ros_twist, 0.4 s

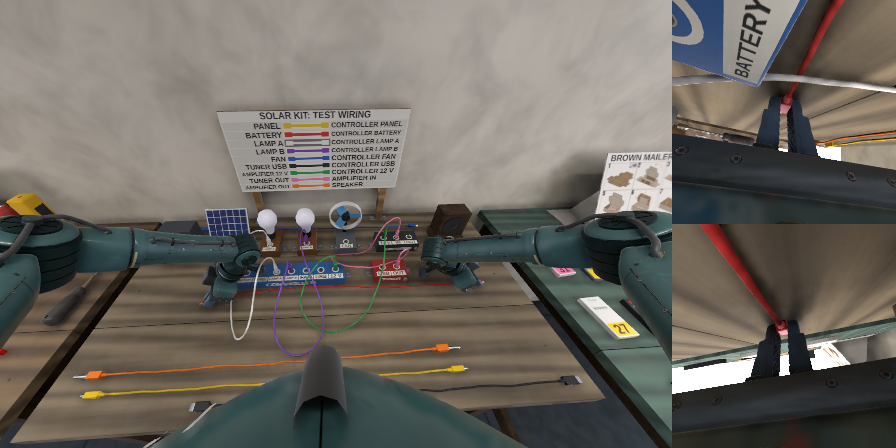R 470 -426 15, 0 -77 -64, 100 1 0, 10. L 443 323 16, -15 62 -77, -97 -24 0, 10. Base. Camera 112 -4 570, 75 -3 -66, -5 -100 0

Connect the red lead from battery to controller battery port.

right_twist: {linear: {x: -0.052, y: -0.005, z: 0.062}, angular: {x: 0.03, y: 0.00, z: -0.07}}
right_gripper: {position: 0.000}
left_twist: {linear: {x: -0.052, y: 0.001, z: 0.060}, angular: {x: 0.00, y: 0.00, z: 0.01}}
left_gripper: {position: 0.000}
cmd_vel: {linear: {x: 0.000, y: 0.000}, angular: {z: 0.000}}
